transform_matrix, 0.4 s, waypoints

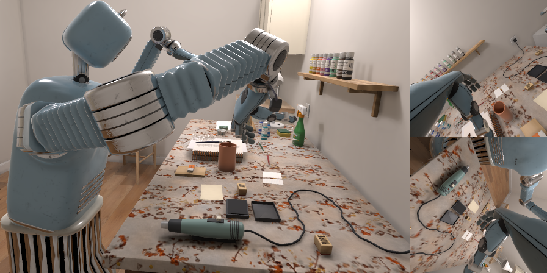R 578 -9 296, 78 44 -45, -62 57 -53, 108, tips 16 23 126, 25 155 127, 7 155 127, -11 156 122, -28 156 103. L 357 475 353, 0 0 -100, -100 0 0, 108, tips 16 -23 126, 25 -155 127, 7 -155 127, -11 -156 122, -28 -156 103. Camera 474 -767 460, -7 97 -25, 100 8 4
right matrix: -0.024 -0.624 0.781 0.578 -0.692 0.574 0.438 -0.009 -0.722 -0.530 -0.446 0.296; gripper: 0.108; thumb: 0.016 0.023 0.126; index: 0.025 0.155 0.127; middle: 0.007 0.155 0.127; ring: -0.011 0.156 0.122; little: -0.028 0.156 0.103
left matrix: -0.001 -1.000 -0.001 0.357 -1.000 0.001 -0.002 0.475 0.002 0.001 -1.000 0.353; gripper: 0.108; thumb: 0.016 -0.023 0.126; index: 0.025 -0.155 0.127; middle: 0.007 -0.155 0.127; ring: -0.011 -0.156 0.122; little: -0.028 -0.156 0.103

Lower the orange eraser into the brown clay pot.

right matrix: -0.684 -0.469 0.559 0.558 -0.386 0.883 0.267 -0.022 -0.619 -0.033 -0.785 0.288
left matrix: -0.001 -1.000 -0.001 0.357 -1.000 0.001 0.000 0.475 0.000 0.001 -1.000 0.353
